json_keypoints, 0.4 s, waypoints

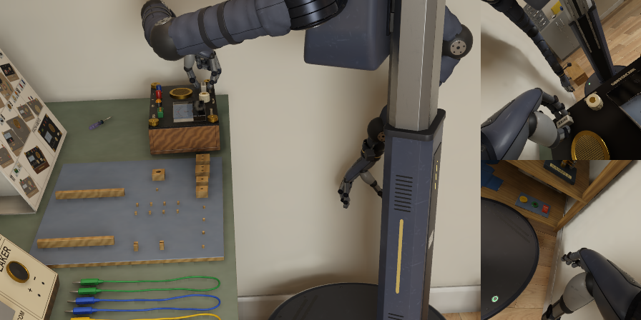R 70 -264 533, -33 -3 -94, 94 7 -33, 96, tips 15 -12 123, 21 106 124, 4 106 125, -13 107 122, -28 104 102. L 463 -57 917, -3 -3 -100, 89 46 -4, 17, tips 15 -31 124, 24 -63 125, 7 -64 126, -10 -40 61, -21 -39 56. Base. Camera -473 1709 1658, 38 -81 -44, -91 -41 -4
{"right": {"points": [110.1, -261.0, 645.9, 15.6, -268.6, 552.2, 124.6, -259.9, 513.4], "thumb": [15.0, -12.1, 123.1], "index": [21.1, 105.7, 124.2], "middle": [4.0, 106.3, 125.3], "ring": [-12.5, 106.7, 121.6], "little": [-28.1, 104.4, 102.2]}, "left": {"points": [466.2, -54.3, 1036.5, 479.3, -48.8, 915.9, 446.4, -65.9, 917.2], "thumb": [15.4, -31.2, 123.8], "index": [24.2, -62.8, 125.2], "middle": [6.9, -63.8, 125.6], "ring": [-9.9, -40.0, 61.1], "little": [-21.5, -39.4, 56.0]}, "base": [0.0, 0.0, 0.000]}

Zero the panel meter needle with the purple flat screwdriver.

{"right": {"thumb": [14.9, -12.0, 123.1], "index": [21.1, 105.6, 124.3], "ring": [-12.6, 106.7, 121.6]}, "left": {"points": [465.8, -53.6, 1075.3, 478.9, -48.1, 954.8, 446.2, -65.2, 956.1], "thumb": [15.5, -31.2, 123.9], "index": [24.2, -62.0, 125.1], "middle": [6.9, -63.9, 125.6], "ring": [-9.9, -40.0, 65.1], "little": [-21.5, -39.4, 59.1]}}
